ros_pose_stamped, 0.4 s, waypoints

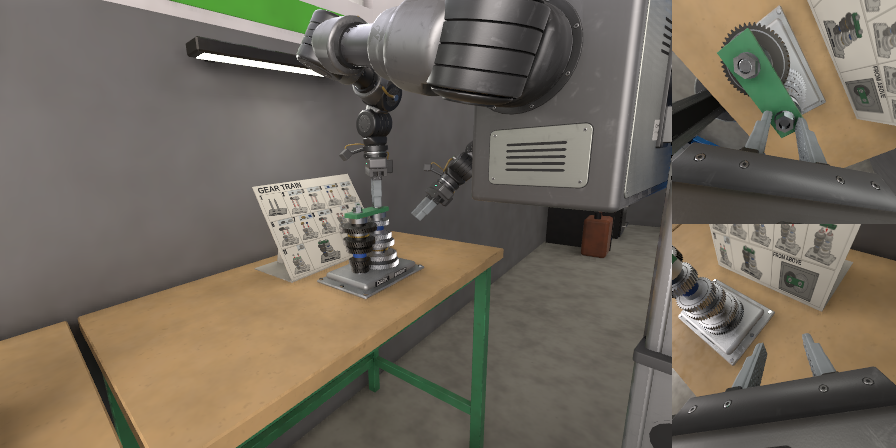R 569 -225 133, 43 56 -71, 80 -60 0, 51. L 532 -8 210, 0 0 -100, 81 -59 0, 34. Base. Camera -150 630 358, 79 -57 -22, -60 -80 -6
right_pose: {position: {x: 0.5686, y: -0.2254, z: 0.1333}, orientation: {x: -0.826, y: -0.414, z: -0.344, w: 0.170}}
right_gripper: {position: 0.0508}
left_pose: {position: {x: 0.5317, y: -0.0076, z: 0.2105}, orientation: {x: 0.891, y: 0.453, z: 0.001, w: 0.001}}
left_gripper: {position: 0.0340}
base: {forward: 0.0000, left: 0.0000, turn_left: 0.000}

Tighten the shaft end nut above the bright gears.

right_pose: {position: {x: 0.5685, y: -0.2255, z: 0.1332}, orientation: {x: -0.826, y: -0.414, z: -0.344, w: 0.170}}
left_pose: {position: {x: 0.5319, y: -0.0076, z: 0.2102}, orientation: {x: 0.579, y: 0.816, z: 0.001, w: 0.000}}
base: {forward: 0.0001, left: 0.0001, turn_left: 0.000}
